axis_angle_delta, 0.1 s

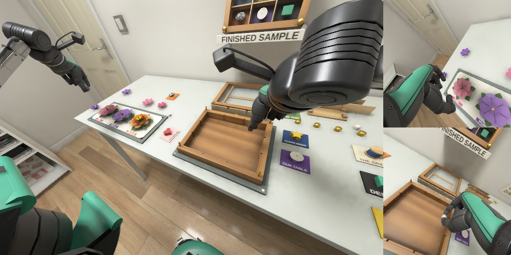R 472 62 925, 1 21 -98, 100 1 1, 0, tips 15 35 124, 16 57 125, 7 44 65, -10 42 58, -22 41 53. L 402 703 972, 1 -1 -100, -49 -87 1, 24, tips 16 -20 106, 16 -74 108, 6 -44 74, -10 -40 66, -21 -39 60. Base. Head 31 30. Camera 201 47 1165, 57 45 -69, 50 -86 -15

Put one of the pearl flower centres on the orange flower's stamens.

right position: 0.0 0.0 0.0; gripper: 0.0; thumb: 0.1 0.6 -0.2; index: 0.1 -0.6 -0.2; middle: 0.0 0.0 0.0; ring: 0.0 0.0 0.0; little: 0.0 0.0 0.0
left position: 0.0 0.0 0.0; gripper: 2.4; thumb: 0.0 0.0 0.0; index: 0.0 0.0 0.0; middle: 0.0 0.0 0.0; ring: 0.0 0.0 0.0; little: -0.1 -0.1 -0.1
base: -0.6 5.1 0.0
